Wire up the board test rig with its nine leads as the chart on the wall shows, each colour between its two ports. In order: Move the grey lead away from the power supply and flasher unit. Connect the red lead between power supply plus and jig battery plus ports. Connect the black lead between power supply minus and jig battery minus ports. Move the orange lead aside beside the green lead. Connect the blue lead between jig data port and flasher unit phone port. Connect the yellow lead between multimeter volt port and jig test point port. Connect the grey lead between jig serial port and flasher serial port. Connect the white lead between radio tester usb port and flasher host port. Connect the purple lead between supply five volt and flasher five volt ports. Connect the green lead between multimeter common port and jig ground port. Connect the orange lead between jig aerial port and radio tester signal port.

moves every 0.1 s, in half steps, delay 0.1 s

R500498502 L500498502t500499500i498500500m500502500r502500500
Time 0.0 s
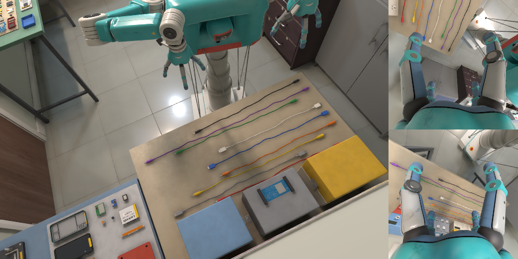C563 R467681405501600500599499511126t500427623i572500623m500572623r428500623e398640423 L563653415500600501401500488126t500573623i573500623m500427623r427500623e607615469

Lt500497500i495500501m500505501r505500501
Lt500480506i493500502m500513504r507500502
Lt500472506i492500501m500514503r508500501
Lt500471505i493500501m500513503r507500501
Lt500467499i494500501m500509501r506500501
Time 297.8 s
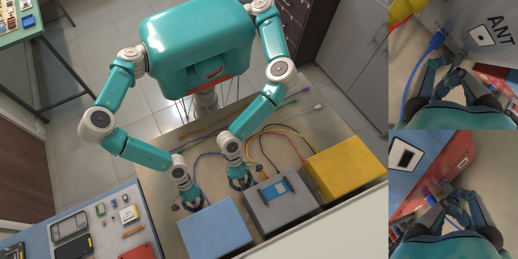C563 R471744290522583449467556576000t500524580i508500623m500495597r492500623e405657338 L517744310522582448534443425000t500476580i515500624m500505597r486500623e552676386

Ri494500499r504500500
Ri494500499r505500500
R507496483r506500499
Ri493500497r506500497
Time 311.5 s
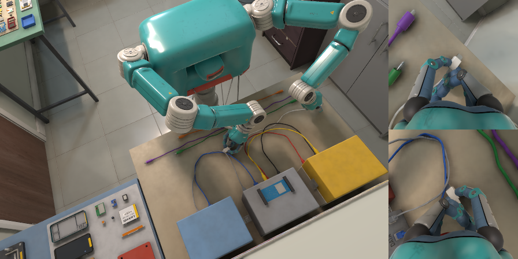C563 R504748352452582469569557545000t500524579i513500622m500495597r488500622e467672353 L603747398554582520576442529000t500476580i513500623m500505597r488500623e616664431

R511480508 L500496500
R505486507
R501494504
hold
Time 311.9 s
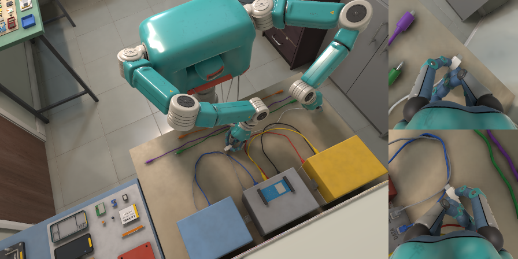C563 R506746353452582469569557545000t500524580i513500622m500495597r488500622e468671354 L603747398554582521576442529000t500476580i513500623m500505597r488500623e616664431

hold
R491476505500496500500e494476497 L485478504500506500500e500500502
R481456507500490500500 L471458506500514500500e496474501
R466448513498484500500 L450454511500524500500e491466493
R451450517500478500500 L431460514500532500500e487474482
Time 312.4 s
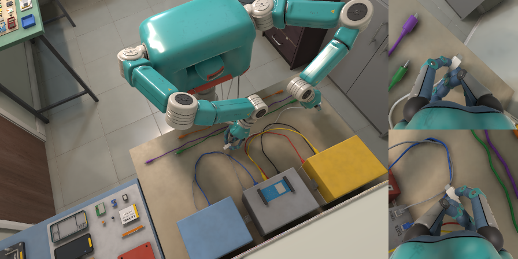C563 R504741354453582467567557547000t500524580i513500622m500495597r488500622e467666353 L600743399555582518578443525000t500476580i513500623m500505597r488500623e616661432

R447456518500476500500 L425466515500534500500e484482473
R451462519500478500500 L429472516500532500500e477484466
R466472513500486500500 L450482513500522500500e482490473
R479482507500492500500 L471488506500514500500
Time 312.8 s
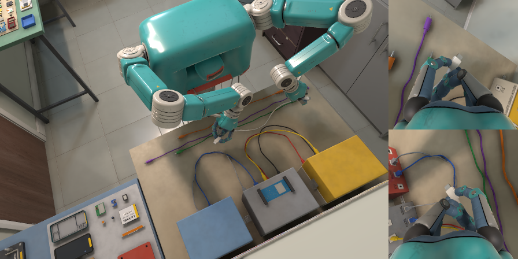C563 R494732358460582459558557558000t500524580i513500622m500495597r488500622e458656349 L585736401557582503582443505000t500476580i513500623m500505597r488500623e612657426

R485488504500494502500 L481490503500510500500
R485488504500494502500 L481490503500508500500
R485488506500494500500 L475492502500510500500e487490482
R485488506500494500500 L466496499502514502500e451442462
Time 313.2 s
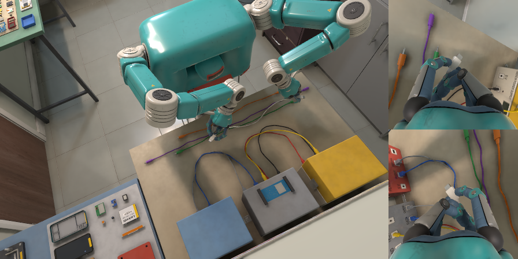C563 R490729358462582457554558561000t500524580i513500622m500495597r488500622e455653348 L580734402557582498582443498000t500476579i513500623m500505597r488500623e609656423

R485488504500494500500 L471496502502512502500e408382456
R472488496500488500500 L476484496500510498500e392376463
R452486481500476500500 L459474480498516498500e413426471
R441484465500468500500 L437472464500526500500e433464472
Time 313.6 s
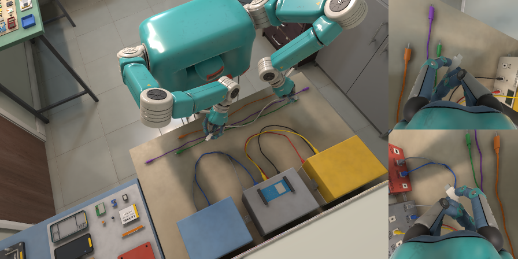C563 R485727358465582455550558564000t500524579i513500622m500495597r488500622e451650347 L574732401557582493581443490000t500476580i513500623m500505597r488500623e592636415

R436486456500466500500 L430476455500528500500
R432488453500466500500 L428476453500528500500
R434488456500466500500 L430476453500528500500
R434486456500466500500 L430476453500528502500
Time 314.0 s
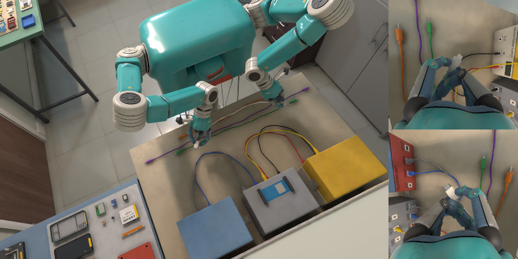C563 R472725349477582447533557575000t500524580i513500622m500495597r488500622e432646342 L559727391555582482578442474000t500476580i513500623m500505597r488500623e579631408

R434486454498466502500 L431476451500528502500
R436490452498466502500 L433476451500528500500
R443494449500466500500 L437476450500528500500
R454500442500466500500 L442478445500526500500e463496490
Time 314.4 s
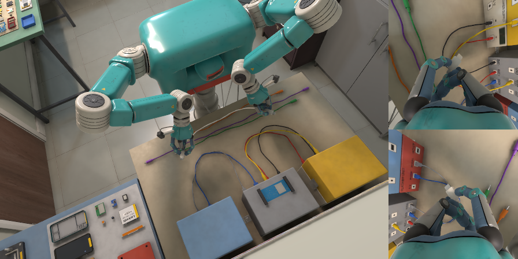C563 R458722338492582443512558581000t500524580i513500622m500495597r488500622e405644343 L544722379549582471570443458000t500476580i513500623m500505597r488500623e570629405

R472512431498464502500 L447482437500522500500
R488520421498464502500 L453484434500520500500
R494524418500466500500e453514515 L458484431500520502500
R494526416500466500500 L458484431498520502500
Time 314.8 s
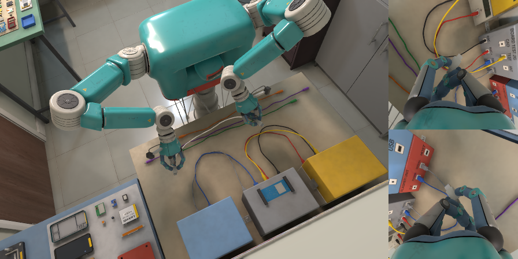C563 R452725323507582443490558581000t500524580i513500622m500495597r488500622e385647348 L532719365543582463562443446000t500476580i513500623m500505597r488500623e563629402

R496528417500466502500 L456484433498520500500
R502534417500470502500 L460486441500518500500
R517542418500482500500 L472490457500512500500
R525544427500492500500 L482494473498508500500
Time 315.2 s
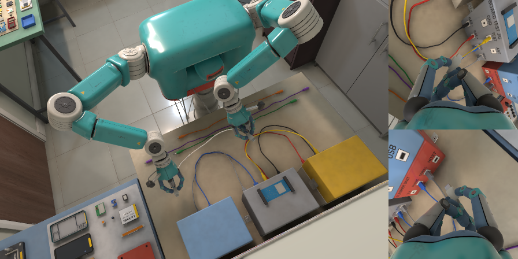C563 R452732304520582447470557576000t500524580i513500622m500495597r488500622e382651348 L523716350537582457553443438000t500476579i513500623m500505597r488500623e558633399

R525540441500496500500 L484498483
R519530454500498500500 L487498490
R515520468500498500500 L491496495500502500500
R509510481 L496496497
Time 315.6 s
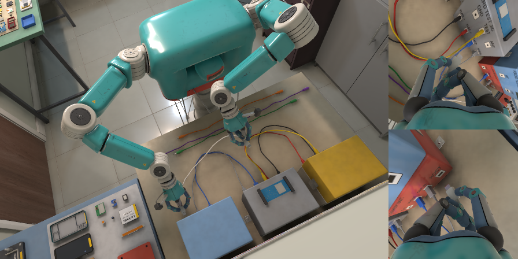C563 R457741290522582448466557575000t500524579i513500622m500495597r488500622e391657342 L519715345536582455551443436000t500476580i513500623m500505597r488500623e555634397

R503502494
R500498500
hold
hold
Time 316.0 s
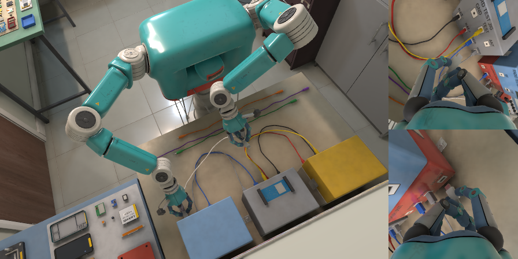C563 R458743287523582448466557575000t500524580i513500622m500495597r488500622e393658341 L519715345536582455551443435000t500476580i513500623m500505597r488500623e555635397

hold
hold
hold
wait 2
Le507508497
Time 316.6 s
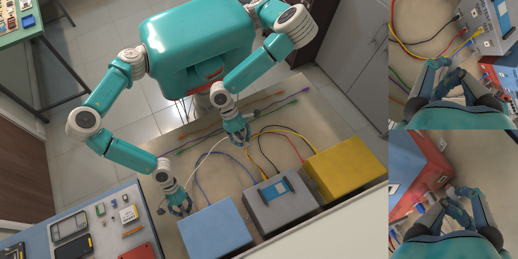C563 R458743287523582448466557575000t500524580i513500622m500495597r488500622e393658341 L519715345535582455551443436000t500476580i513500623m500505597r488500623e555635397

Le518520491
L498498502e522530487
R502498498 L488504496500502500500e512534486
R503498492 L477512490e492530485
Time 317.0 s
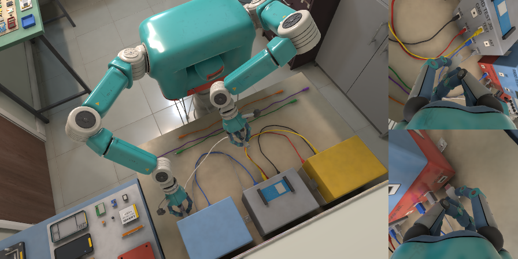C563 R459743287523582448466557575000t500524580i513500622m500495597r488500622e393658341 L519715344535582455551443435000t500476580i513500623m500505597r488500623e558639395

R506498489 L464520484498502500500
R506498489 L457528479498504500500
R503498490 L457528479500504500500
R503496492 L464522484
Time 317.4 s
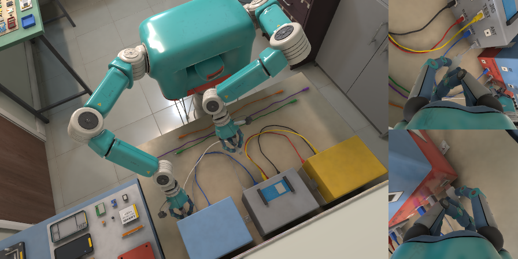C563 R460743285523582448466557575000t500524580i513500622m500495597r488500622e395659340 L512720341535582454549442435000t500476580i513500623m500505597r488500623e553645391

R503496494 L473516490500502502500
R503496496 L481510493
L488504496500502500500
hold
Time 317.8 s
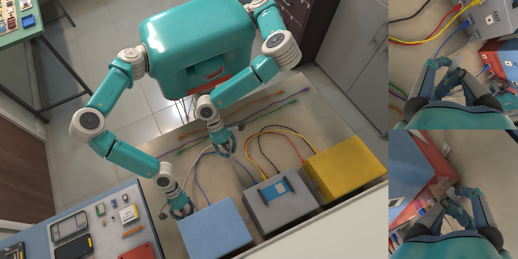C563 R460743283523582448466557575000t500524580i513500622m500495597r488500622e396659340 L505725337533582454548443434000t500476580i513500623m500505597r488500623e547650389

hold
R500496498500500500500
hold
hold
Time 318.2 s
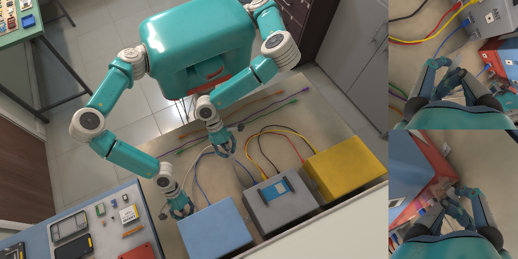C563 R460743283523582448466557575000t500524580i513500622m500495597r488500622e396659340 L505725337533582454548443433000t500476579i513500623m500505597r488500623e547650389

R502498498
hold
R503498496500504498500
R505498497501506494500
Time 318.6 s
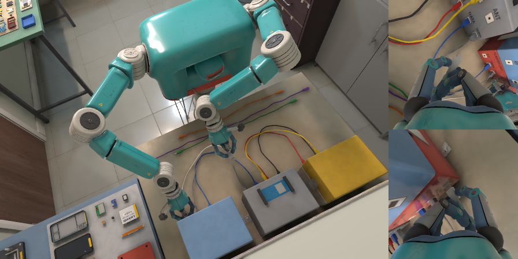C563 R460743283523583448466556575000t500524580i513500622m500495597r488500622e396659339 L505725337533582453548443433000t500476580i513500623m500505597r488500623e547650389

R501498496501498496500
R497496495500488500500
R501496496497498504500
R507496497495510507500
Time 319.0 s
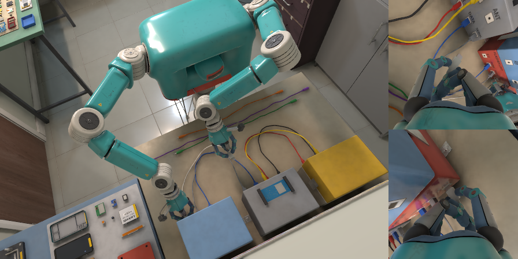C563 R460743283525583449466556575000t500524580i513500622m500495597r488500622e395659340 L505725337533582453548443433000t500476580i513500623m500505597r488500623e547650389

R505498497497502508500
R501496494500490502500
R501496494501498494500
R505496497501510490500
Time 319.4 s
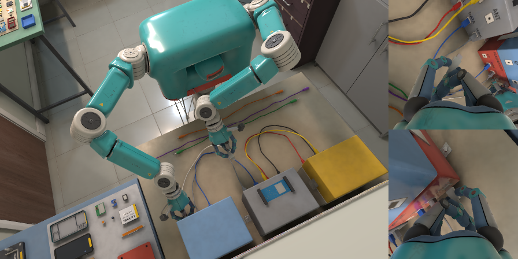C563 R460743282523583449464556575000t500524580i513500622m500495597r488500622e397659339 L505725337533582453548443433000t500476580i513500623m500505597r488500623e547650389

R503498496501502494500
R499498494500490498500
R501498494500496502500
R505496497497506504500
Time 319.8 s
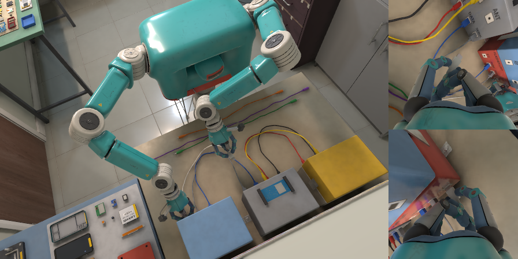C563 R460744282525583450466556575000t500524580i513500622m500495597r488500622e395660340 L505725337533582453548443433000t500476580i513500623m500505597r488500623e547650389

R504496499
R500496500498498502500
hold
hold
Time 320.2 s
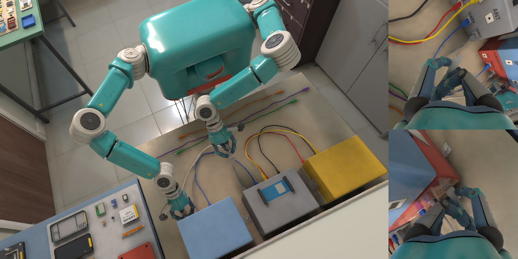C563 R461743283523582448466557575000t500524580i513500622m500495597r488500622e396659339 L505725337533582454548443433000t500476579i513500623m500505597r488500623e547650389

hold
hold
R500498498
R503498496
R503498496501504496500
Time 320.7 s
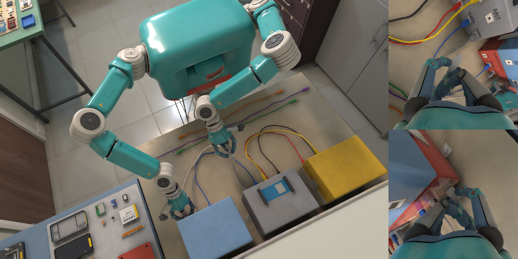C563 R461743282523582448466557575000t500524580i513500622m500495597r488500622e396659339 L505725337533582453548443433000t500476580i513500623m500505597r488500623e547650389

R503498496503506494500 L500498500
R501498496501498496500
R499498494500488500500
R501498496497498506500
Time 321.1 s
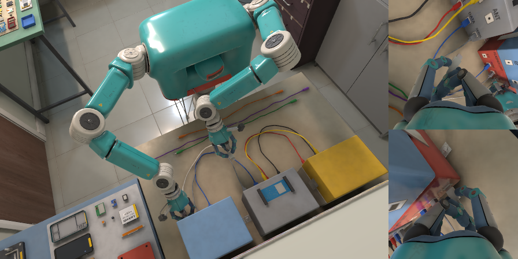C563 R461744282525582449467557576000t500524580i513500622m500495597r488500622e396660339 L505725337533582453548443433000t500476579i513500623m500505597r488500623e547650389

R507496497495510509500
R505496495495502505500
R499496494498490500500
R501498494501498494500
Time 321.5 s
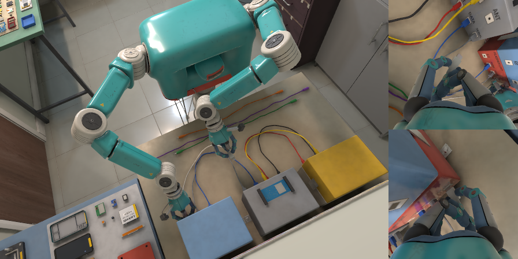C563 R461743282521582448465557575000t500524579i513500622m500495597r488500622e397660339 L505725337533582453548443433000t500476580i513500623m500505597r488500623e547650389

R505498495503510492500
R503496494503502494500
R499496492500490498500
R501498492498496502500
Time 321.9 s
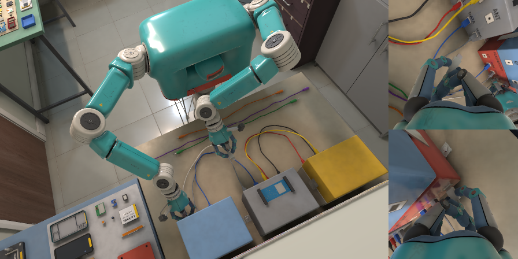C563 R461744282525583449467556576000t500524580i513500622m500495597r488500622e396660339 L505725337533582453548443433000t500476580i513500623m500505597r488500623e547650389

R505496495497508504500
R505496497498506502500
R500498498498498502500
hold
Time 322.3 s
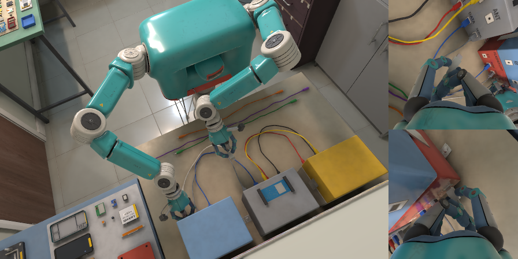C563 R461743282522583448467556576000t500524580i513500622m500495597r488500622e397660339 L505725337533582453548443433000t500476580i513500623m500505597r488500623e547650389

hold
hold
hold
R502498498496500497500e500500500
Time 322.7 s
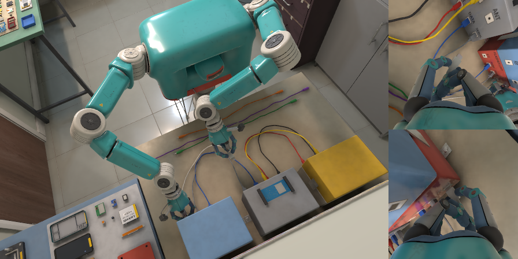C563 R461744282522583448466556575000t500524580i513500622m500495597r488500622e396660339 L505725337533582453548443433000t500476580i513500623m500505597r488500623e547650389

R503498496492500497500e498504500
R503498496492500497500e496508499
R502498498492500497500e496508499
hold
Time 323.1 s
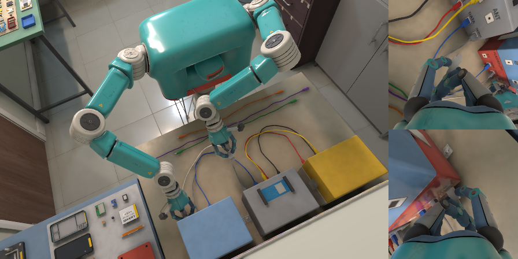C563 R461744282524580445467560573000t500524580i513500622m500495597r488500622e396660339 L505725337533582453548443433000t500476579i513500623m500505597r488500623e547650389

R501498496
hold
hold
hold
